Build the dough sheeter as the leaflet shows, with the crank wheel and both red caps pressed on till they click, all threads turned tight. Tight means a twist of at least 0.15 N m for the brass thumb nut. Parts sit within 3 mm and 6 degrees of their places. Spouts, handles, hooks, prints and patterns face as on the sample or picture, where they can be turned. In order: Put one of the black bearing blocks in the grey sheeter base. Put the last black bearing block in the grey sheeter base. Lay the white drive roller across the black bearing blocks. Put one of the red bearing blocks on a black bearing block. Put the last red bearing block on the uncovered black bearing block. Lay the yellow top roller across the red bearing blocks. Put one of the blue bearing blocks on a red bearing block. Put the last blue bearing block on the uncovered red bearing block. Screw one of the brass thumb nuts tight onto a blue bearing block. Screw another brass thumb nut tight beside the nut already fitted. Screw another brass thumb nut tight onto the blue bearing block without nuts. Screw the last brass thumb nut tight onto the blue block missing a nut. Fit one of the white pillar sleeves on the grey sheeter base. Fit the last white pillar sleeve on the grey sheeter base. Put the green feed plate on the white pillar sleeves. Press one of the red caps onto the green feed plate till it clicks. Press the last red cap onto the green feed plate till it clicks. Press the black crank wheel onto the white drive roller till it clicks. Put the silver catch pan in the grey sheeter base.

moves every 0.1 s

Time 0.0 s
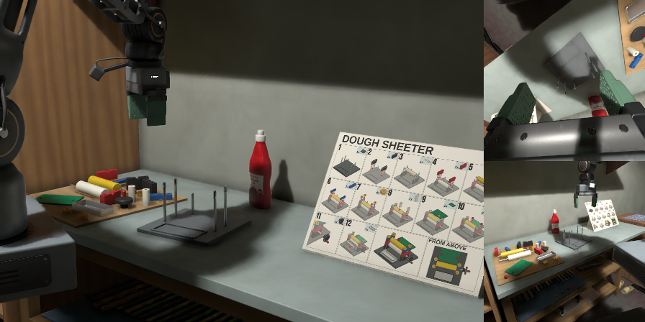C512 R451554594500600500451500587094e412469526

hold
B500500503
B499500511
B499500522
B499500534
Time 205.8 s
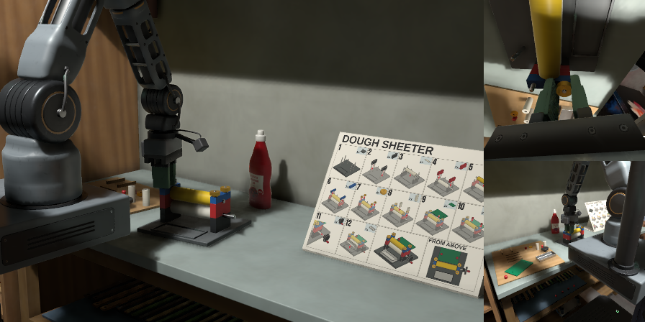C512 R456595617501600500471500404020e429472581

R500500501501551500500
R500500501501551500500
R500500501501551500500
R501500501501551500500
R501500501501551500500
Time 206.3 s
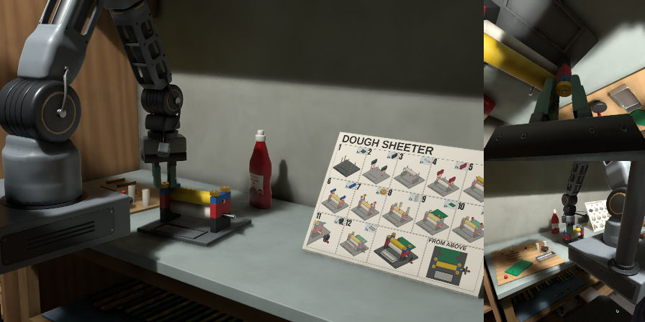C512 R456595617501600500405501469020e429472581

R501500501500551500500
R501500501500551500500
R501500501501551500500
R501500501501551500500
R501500501501551500500
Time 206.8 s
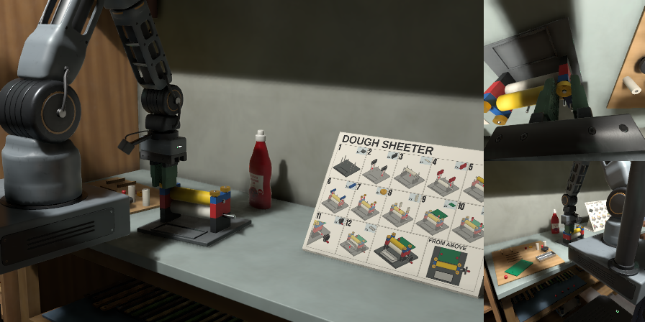C512 R456595617500600500425500566020e429472581

R501500501501551500500
R501500500500552500500
R500500500500553501500
R500500500500552500490
R500500500500540500500
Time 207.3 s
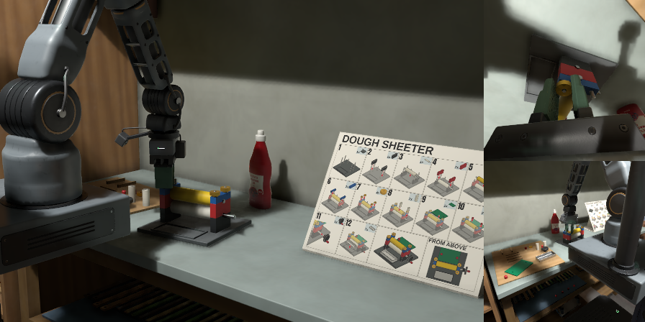C512 R457595617500600500511500599021e430472581

R499500500501519500500
R500500501501506500500
R500500500500502500500
hold
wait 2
R500500500500501500512
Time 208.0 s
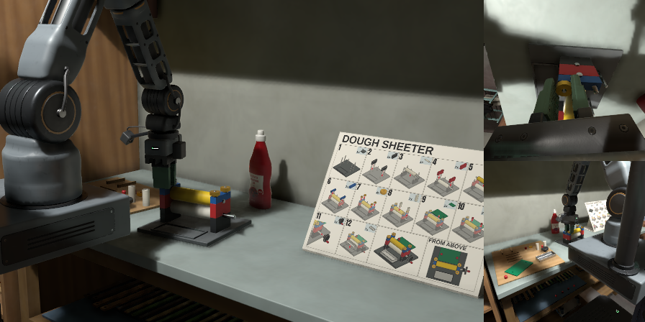C512 R457595617500600501527499596021e430472581

hold
hold
hold
hold
hold
R500496500
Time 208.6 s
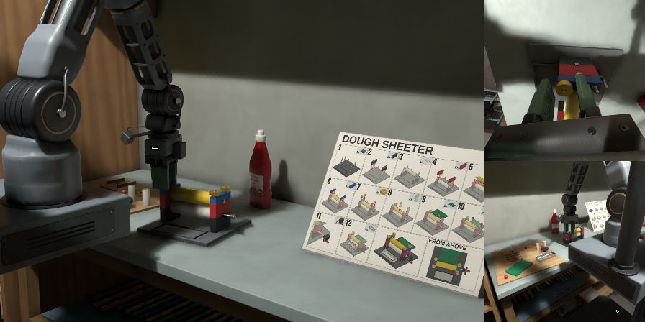C512 R457595617501600501528499596033e430472581

R500490500
R499484502500498500500
R498483506500493500500
R497486511500488500500
R495492514500484500500
